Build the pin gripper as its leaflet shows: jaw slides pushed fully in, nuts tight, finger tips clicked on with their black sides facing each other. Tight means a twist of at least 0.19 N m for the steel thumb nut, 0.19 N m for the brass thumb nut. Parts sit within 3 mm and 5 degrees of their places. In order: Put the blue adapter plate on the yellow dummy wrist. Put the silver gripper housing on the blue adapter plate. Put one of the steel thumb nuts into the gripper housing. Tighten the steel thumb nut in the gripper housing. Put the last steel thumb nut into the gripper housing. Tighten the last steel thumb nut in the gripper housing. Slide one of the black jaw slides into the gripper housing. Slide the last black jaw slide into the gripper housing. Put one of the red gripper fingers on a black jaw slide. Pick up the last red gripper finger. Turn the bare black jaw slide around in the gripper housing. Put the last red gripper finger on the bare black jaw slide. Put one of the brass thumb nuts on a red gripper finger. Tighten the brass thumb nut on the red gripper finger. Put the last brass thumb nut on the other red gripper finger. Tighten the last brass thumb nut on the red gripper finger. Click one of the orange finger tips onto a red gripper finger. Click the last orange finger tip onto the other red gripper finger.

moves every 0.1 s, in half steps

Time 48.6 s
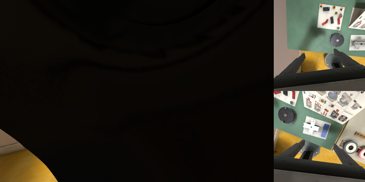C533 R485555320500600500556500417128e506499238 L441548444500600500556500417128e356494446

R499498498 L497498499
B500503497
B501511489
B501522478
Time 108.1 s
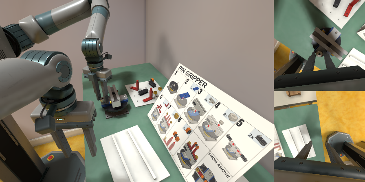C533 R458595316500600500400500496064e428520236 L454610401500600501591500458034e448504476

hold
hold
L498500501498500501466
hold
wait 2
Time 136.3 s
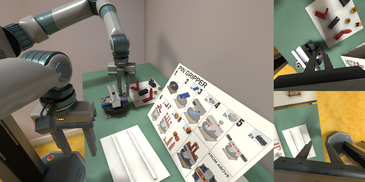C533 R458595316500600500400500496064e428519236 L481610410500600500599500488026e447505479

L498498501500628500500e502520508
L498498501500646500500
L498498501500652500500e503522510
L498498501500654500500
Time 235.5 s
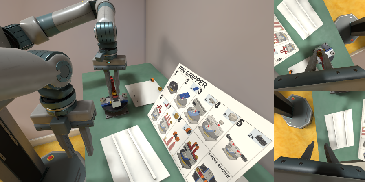C533 R458595315500600500600500509045e426501242 L472594392500600500401500515023e451510473

L499500503500656500500e505522503
L499500503500656500500
L499500503500656500500
L499500503500656500500e505526503
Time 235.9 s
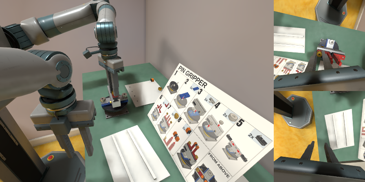C533 R458595316500600500600500509045e426501242 L472594392500600500445500584023e452513473

L499500503500656500500
L499500503500656500500
L499500503500656500500e504522501
L499500503500656500500
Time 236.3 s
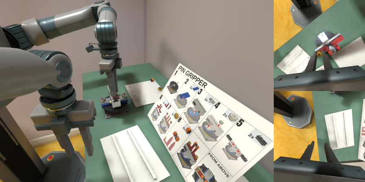C533 R458595316500600500600500509045e426501242 L472594392500600500525500597023e452517474

L499500503500650500500
L499500503500610500500
L499500503500566500500
hold
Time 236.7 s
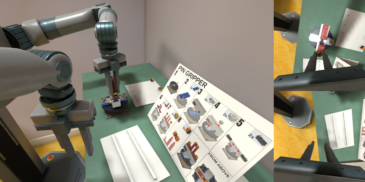C533 R458595316500600500600500509045e426501242 L472594392500600500579500562023e452520474

hold
hold
hold
L498500501500500500510
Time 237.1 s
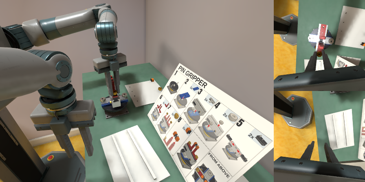C533 R458595316500600500600500509045e426501242 L472594392500600500581500558023e453520474

L498500501500500500507
L498498501500492500500e501494496
L498498501502454499500e501488496
L498496501502408499500
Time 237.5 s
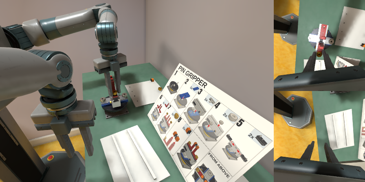C533 R458595316500600500600500509045e426501242 L472595392499600500578500563030e452519474

L496498501500372500500e499484496
L498498501499354498500
L497498503499348498500
L496498501500346500500e497480497
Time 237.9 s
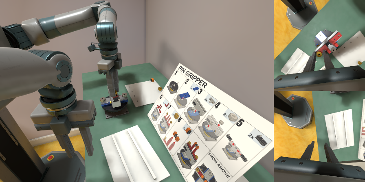C533 R458595316500600500600500509045e427501242 L472595392500600500518500598030e452516474

L496498501500344500500
L498498501500344500500
L498498501500344500500e498478492
L498498501500344500500
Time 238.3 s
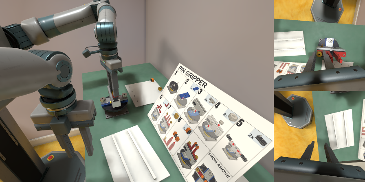C533 R458595316500600500600500509045e426501242 L472595392500600500439500580030e452513473

L498498501500344500500
L498496501500344500500e497476490
L498498501500344500500
L498498501500344500500e495472491
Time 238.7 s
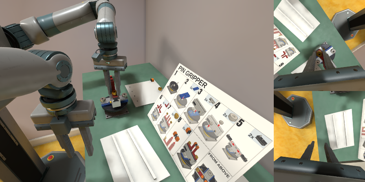C533 R458595316500600500600500509045e427501242 L472595392500600500400500509030e451509473

L498498501500344500500
L496498501500344500500
L496498501500344500500e496472487
L499498503500344500500
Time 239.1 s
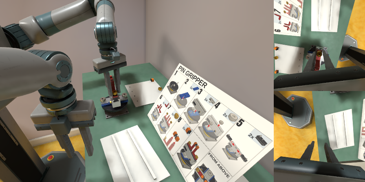C533 R458595316500600500600500509045e426501242 L472594392500600500427500432030e450505471

L499498503500344500500e493466485
L499498503500344500500
L498498501500344500500
L498498501500344500500e493468485
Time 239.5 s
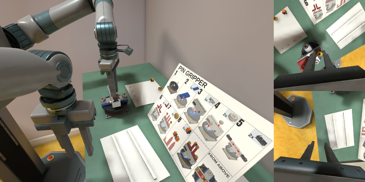C533 R458595316500600500600500509045e426501242 L472595392500600500501500400030e449500469

L498498501500344500500
L498498501500344500500e491462480
L498498501500344500500
L498496501499352498500
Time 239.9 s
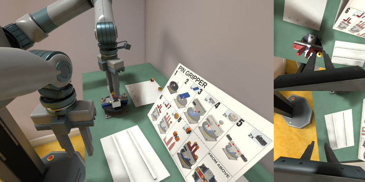C533 R458595316500600500600500509045e426501242 L472595392500600500575500434030e447494466

L497498503499390498500
L499498503499434498500
hold
L498498501
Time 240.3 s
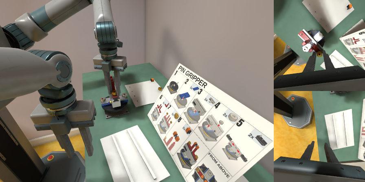C533 R458595316500600500600500509045e426501242 L472594392500600500597500475030e446491465

Le501498496
hold
hold
hold
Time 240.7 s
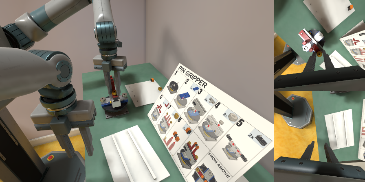C533 R458595316500600500600500509045e426501242 L472594392500600500597500477030e446490464

L499498503500500500470
hold
hold
hold
L496498501500508500500
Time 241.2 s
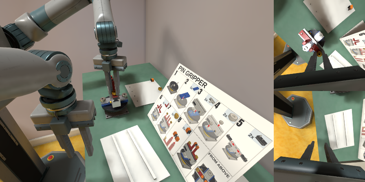C533 R458595316500600500600500509045e426501242 L472594392500600500597500477022e446490464

L496498501500548500500
L496498501500592500500e510528511
L499498503500628500500
L499498503500644500500
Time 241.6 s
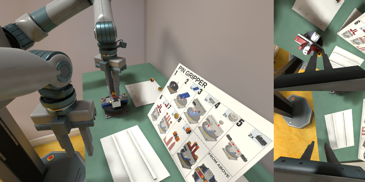C533 R458595316500600500600500509045e426501242 L472594392501600500582500443022e447493466

L497498503500652500500e512542517
L496498501500654500500
L496498501500656500500
L497500503501656502500e511538509
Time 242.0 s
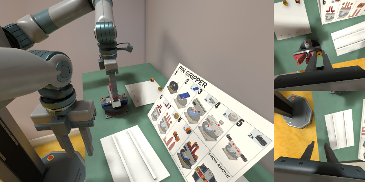C533 R458595316500600500600500509045e426501242 L472594392501600500515499401022e449499469

L497500503503656501500
L497500503502656499500
L497498503500656500500e509534508
L497498503500656500500
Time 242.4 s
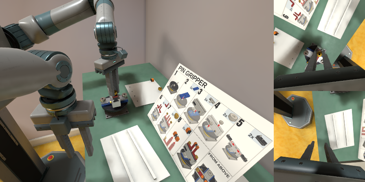C533 R458595315500600500600500509045e426501242 L472594392500600500437500422022e450504471

L497498503500656500500
L497500503500656500500e508530504
L497500503502656499500
L497500503502656499500
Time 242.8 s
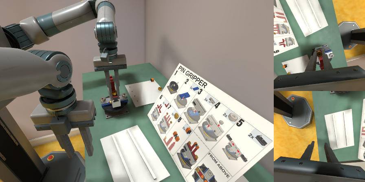C533 R458595316500600500600500509045e426501242 L472594392500600499400500494022e451509473

L499500503502656499500e507526502
L499498503500656500500
L499498503500656500500
L497498503500656500500e505524503
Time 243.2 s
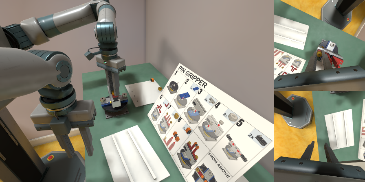C533 R458595316500600500600500509045e426501242 L472595392500600500429500570022e451513473

L497498503500658500500
L497498503500658500500e504520501
L497498503500656500500
L499498503500656500500
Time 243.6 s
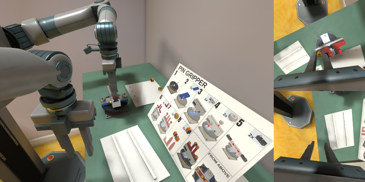C533 R458595316500600500600500509045e426501242 L472595392500600500505500600022e452516474

L499498503500656500500e503520503
L499500503500648500500
L498498501500610500500
hold
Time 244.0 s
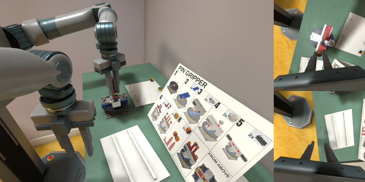C533 R458595316500600500600500509045e426501242 L472595392500600500573500568022e452519474

L496498501500530500500
hold
L496498501500504500500
hold
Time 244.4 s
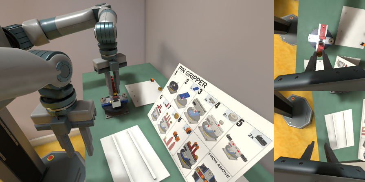C533 R458595316500600500600500509045e426501242 L472595392500600500581500558022e453519474

L499498503500500500510
L499498503500500500508
hold
hold
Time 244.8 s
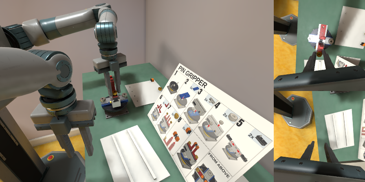C533 R458595316500600500600500509045e426501242 L472595392500600500581500558030e453519474

L498500501500492500500
L498500501500454500500
L498500501500408500500e500488494
L498498501500372500500
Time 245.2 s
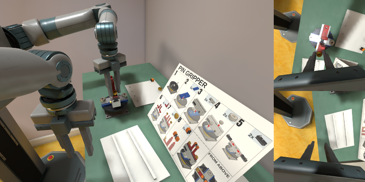C533 R458595316500600500600500509045e426501242 L472595392500600500569500572030e453519474

L498496501500354500500
L496496501500348500500e497480497
L496498501500346500500
L496498501500344500500
